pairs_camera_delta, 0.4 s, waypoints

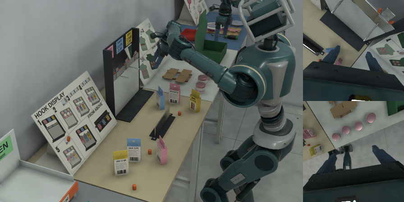R 382 -358 2053, -6 84 54, 53 -43 73, 110. L 21 -204 1958, -44 79 43, -10 -52 85, 79. Base. Camera 1056, 1 -86 -52

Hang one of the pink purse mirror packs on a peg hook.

R: position x=+0 y=+0 z=+0 | L: position x=+68 y=+58 z=+5 rotation rx=+1.7 ry=-32.1 rz=-24.1 grip=+1 | base forward=+0 left=+0 turn_left=+0.0
